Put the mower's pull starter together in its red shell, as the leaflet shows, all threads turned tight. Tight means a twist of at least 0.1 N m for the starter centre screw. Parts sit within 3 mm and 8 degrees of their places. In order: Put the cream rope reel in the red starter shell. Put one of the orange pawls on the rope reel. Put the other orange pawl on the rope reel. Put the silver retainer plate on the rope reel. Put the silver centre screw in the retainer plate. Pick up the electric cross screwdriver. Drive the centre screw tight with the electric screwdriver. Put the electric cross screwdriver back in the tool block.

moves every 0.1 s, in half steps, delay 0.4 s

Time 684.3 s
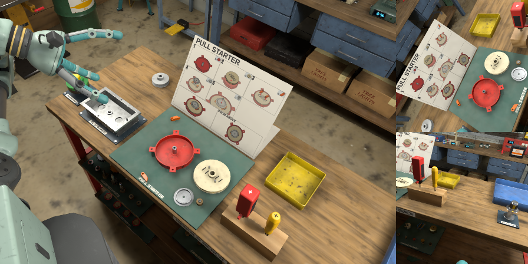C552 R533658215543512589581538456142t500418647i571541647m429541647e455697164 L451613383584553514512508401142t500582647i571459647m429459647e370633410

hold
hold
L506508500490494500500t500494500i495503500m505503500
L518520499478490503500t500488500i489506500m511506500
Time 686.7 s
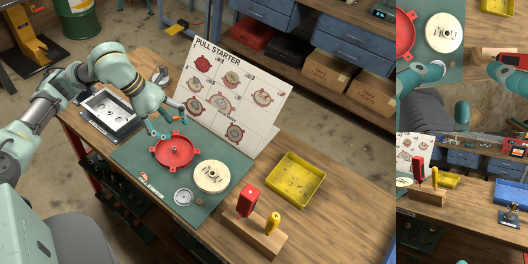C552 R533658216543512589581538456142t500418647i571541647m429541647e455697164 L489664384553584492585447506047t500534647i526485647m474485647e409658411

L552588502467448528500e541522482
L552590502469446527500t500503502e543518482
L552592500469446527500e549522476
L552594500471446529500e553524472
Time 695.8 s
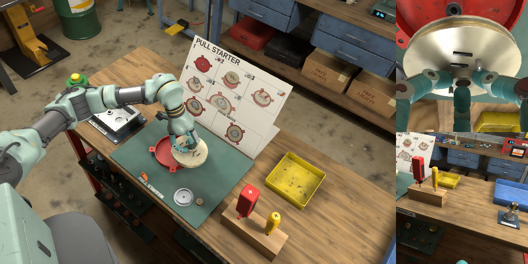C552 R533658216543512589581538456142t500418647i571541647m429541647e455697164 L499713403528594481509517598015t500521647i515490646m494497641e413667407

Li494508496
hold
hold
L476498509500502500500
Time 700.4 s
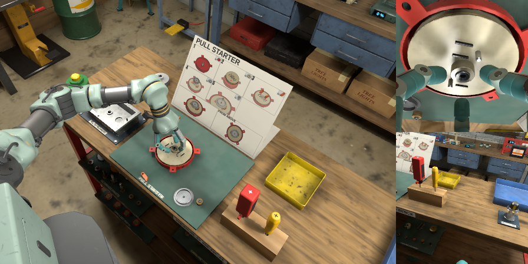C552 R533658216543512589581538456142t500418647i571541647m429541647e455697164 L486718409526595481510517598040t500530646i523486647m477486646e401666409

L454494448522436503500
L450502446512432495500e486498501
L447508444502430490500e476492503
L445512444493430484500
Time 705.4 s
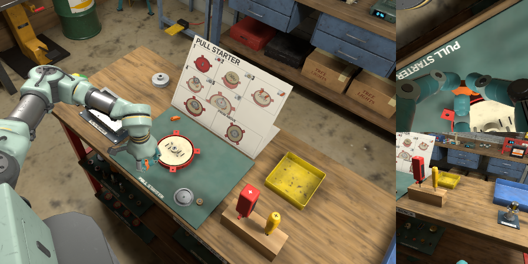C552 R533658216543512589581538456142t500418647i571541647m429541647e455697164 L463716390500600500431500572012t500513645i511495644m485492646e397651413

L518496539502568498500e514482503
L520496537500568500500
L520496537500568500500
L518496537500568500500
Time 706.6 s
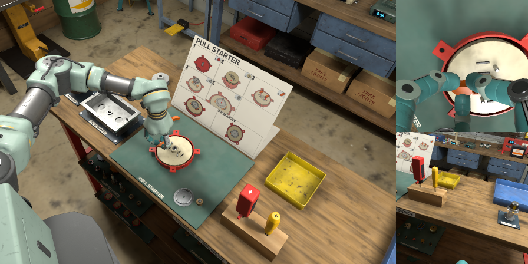C552 R533658216543512589581538456142t500418647i571541647m429541647e455697164 L475716411500600500551500586012t500513645i510495644m485492646e406645414

hold
hold
L498498498500502500500t499498499i498497500m509506495
hold
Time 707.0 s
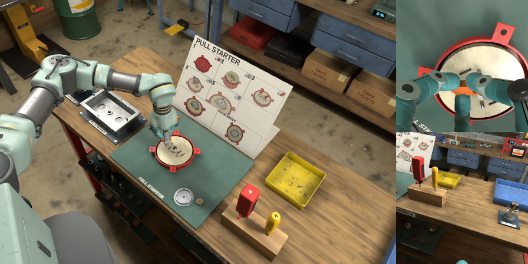C552 R533658216543512589581538456142t500418647i571541647m429541647e455697164 L478717417500600500577500564012t500513645i510495644m485492646e409644414

hold
L500510500498500498500
L502522498496500496500
L502526498
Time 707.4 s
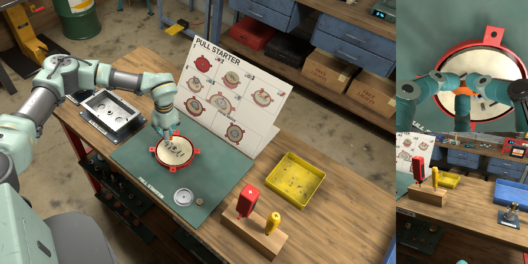C552 R533658216543512589581538456142t500418647i571541647m429541647e455697164 L478717418500600500581500559012t500513645i510495645m485492646e409644414

L502518498498500498500
L500514500
L498512500
hold
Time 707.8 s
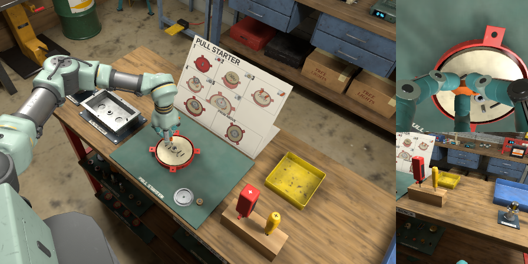C552 R533658216543512589581538456142t500418647i571541647m429541647e455697164 L479719418501600499581500559012t500513645i510495645m485492646e409646414

hold
hold
Lt499499500i498498500m507505497
Li499499500m502502499
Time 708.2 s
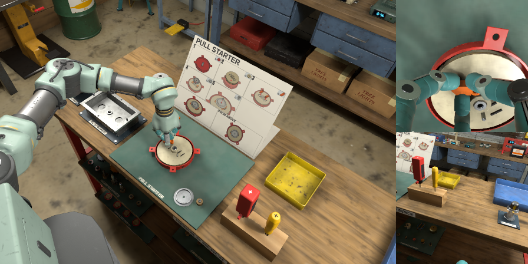C552 R533658216543512589581538456142t500418647i571541647m429541647e455697164 L479723418501600498581500559012t500513645i510495645m485492646e410647414

Lt500501500i501500500m499500500
Lt500502500i502499500m498499500
Lt500504500i503498500m498499500
Lt500505500i504497500m497498499
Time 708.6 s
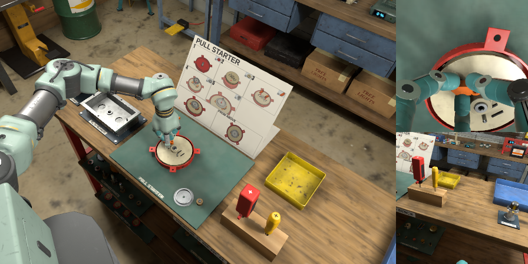C552 R533658216543512589581538456142t500418647i571541647m429541647e455697164 L479723418501600498581500559012t500513645i511495645m485492646e410647414

hold
Lt500504500i505497501m499499500
L496498498t500503501i505497502m499499501
L486500499502500502500t500503501i504497502
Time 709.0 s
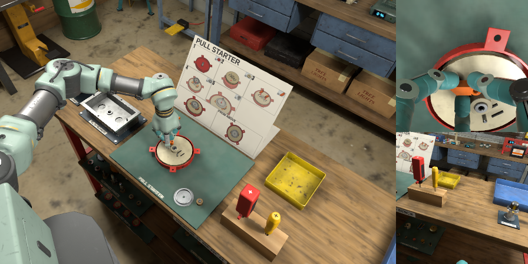C552 R533658216543512589581538456142t500418647i571541647m429541647e455697164 L479723418501600498581500559019t500517645i513494645m482490646e410647414

L476500497i503497501
L468500495502500502500t500502501
L466498492
L473498485
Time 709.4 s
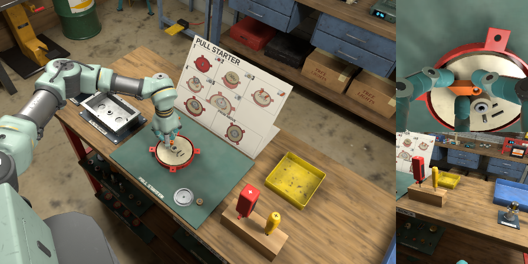C552 R533658216543512589581538456142t500418647i571541647m429541647e455697164 L478723418501600498581500559027t500521646i518490646m480489647e409647414

L485496477
L497496476
L503496480
L503498486
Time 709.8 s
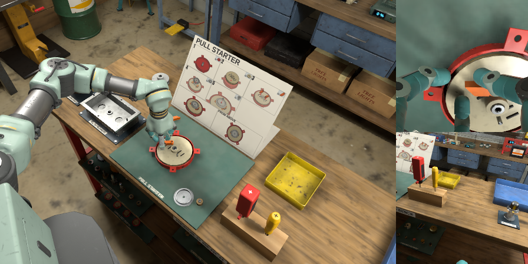C552 R533658216543512589581538456142t500418647i571541647m429541647e455697164 L473723416500600499581500559030t500523647i520489646m480489647e404646414

L502498492
L500498496
L500494498
L500480498
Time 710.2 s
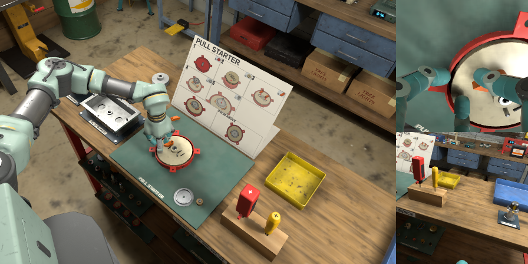C552 R533658216543512589581538456142t500418647i571541647m429541647e455697164 L473723413500600499581500559030t500523647i520489646m480489647e404647414

L504466502
L514458509
L527460517
L531468519
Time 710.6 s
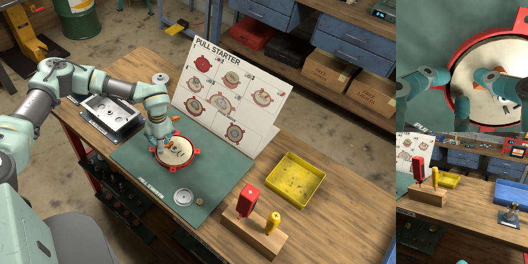C552 R533658216543512589581538456142t500418647i571541647m429541647e455697164 L473722412500600499581500559030t500523647i520489646m480489647e405646414

L527476515
L516486509
hold
hold
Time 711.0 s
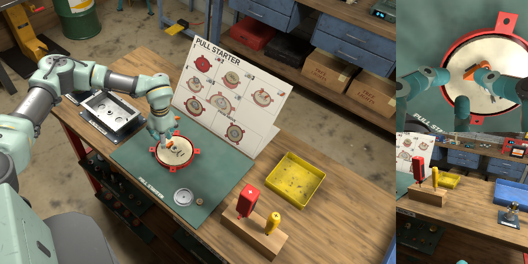C552 R533658216543512589581538456142t500418647i571541647m429541647e455697164 L477716415500600499581500559030t500523647i520489646m480489647e408644414

hold
L498496506508492496500
L501494514514482491500
L501490522521470483500
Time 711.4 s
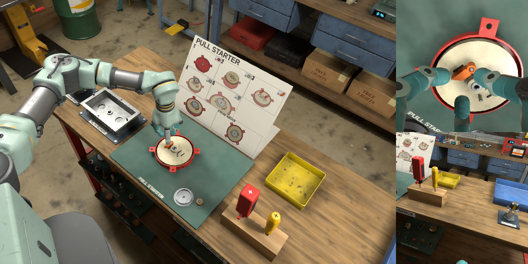C552 R533658216543512589581538456142t500418647i571541647m429541647e455697164 L479714416500600499581500559030t500523647i520489646m480489647e410643414

L501490528525462479500
L500490536525454475500
L504492540523448471500
L504496546515442471500
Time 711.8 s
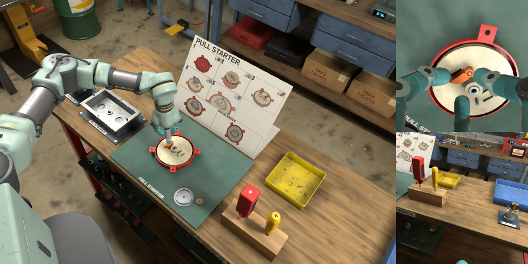C552 R533658216543512589581538456142t500418647i571541647m429541647e455697164 L480713419505600507575492566030t500523647i520489646m480489647e408643414

L506500550507440472500
L506504554501438474500
L506506554499438474500
L508508554495438474500e506512498
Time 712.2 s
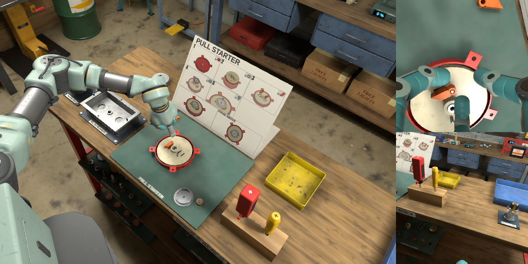C552 R533658216543512589581538456142t500418647i571541647m429541647e455697164 L481712426516596524547471583030t500523647i520488646m480489647e402645414

L506512552493440476500
L506516550491444478500
L506520544491448480500
L506516536491458484500
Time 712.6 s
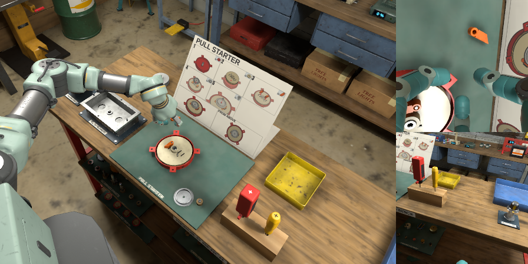C552 R533658216543512589581538456142t500418647i571541647m429541647e455697164 L483714436521593531507467594030t500523647i520488646m480489647e401648414

L503512528493468488500
L501506516496482494500
hold
hold
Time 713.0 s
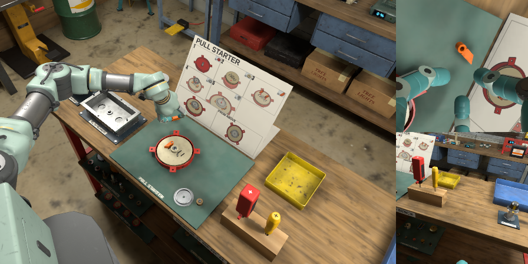C552 R533658216543512589581538456142t500418647i571541647m429541647e455697164 L484717445522592532471475592030t500523647i520488646m480489647e403651413

hold
hold
L500500502494500504500
L500506506486500509500
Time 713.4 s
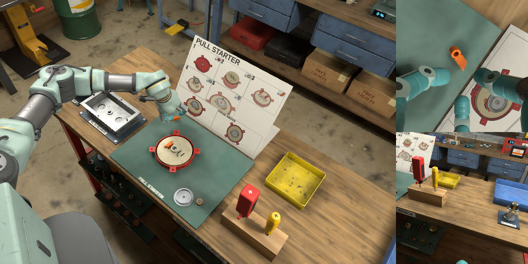C552 R533658216543512589581538456142t500418647i571541647m429541647e455697164 L485718447522592532464477590030t500523647i520488646m480489647e404652413

L502512510477500515500
L501516512469500521500
L503516512465500524500
L503518512467500522500
L502522508473500517500
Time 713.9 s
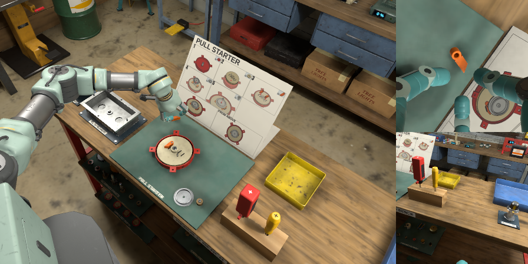C552 R533658216543512589581538456142t500418647i571541647m429541647e455697164 L485720448517595525464482592030t500523647i520488646m480489647e408652413

L500526506481500513500
L498526502
L498522500
L496514498
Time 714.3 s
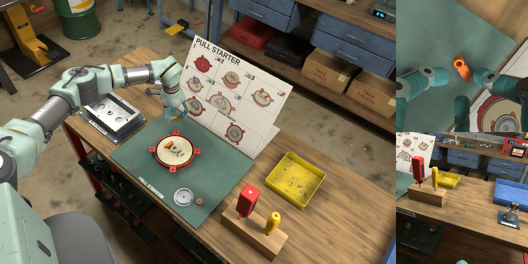C552 R533658216543512589581538456142t500418647i571541647m429541647e455697164 L485724450504600505466497594030t500523647i520488646m480489647e424652410

hold
hold
hold
Lt500496500i497502500m504502500
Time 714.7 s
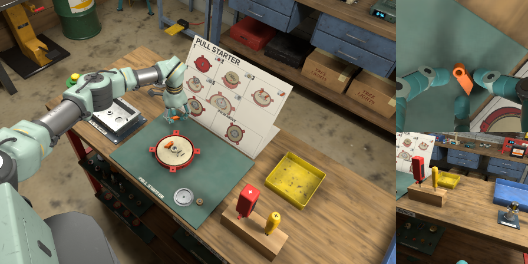C552 R533658216543512589581538456142t500418647i571541647m429541647e455697164 L485729450500600500466500594030t500523647i520488646m480489647e431654407

Lt500495500i496502500
Lt500495500i496502500m505503500
Lt500495500i496502500m505503500
Lt500496500i496502500
Lt500499499i499501499m502501499
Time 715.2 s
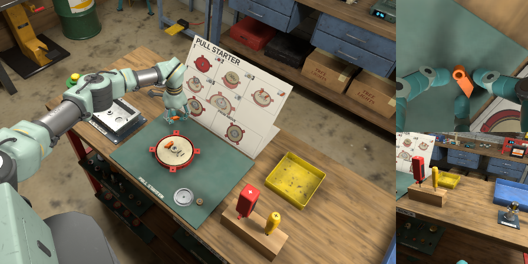C552 R533658216543512589581538456142t500418647i571541647m429541647e455697164 L485729450500600500466500594025t500520647i518490646m482490647e431654407

Lt500496498i495504497m505503497
Lt500494496i493505495m508505495
Lt500493497m506504497
Lt500493497i494505497
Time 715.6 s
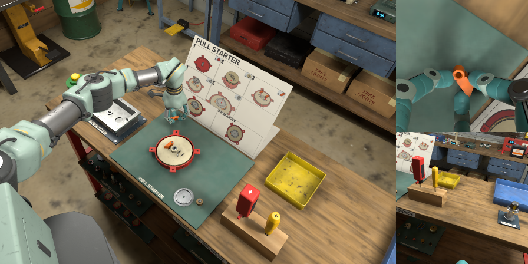C552 R533658216543512589581538456142t500418647i571541647m429541647e455697164 L485729450501600500466500594018t500517647i515491647m486491647e431654407

L498494498t500493497i496505498m500503499
L498474498t500495498i498503500m501503499
L500450494t500496498i500502500m500503499
L503432468500504500500
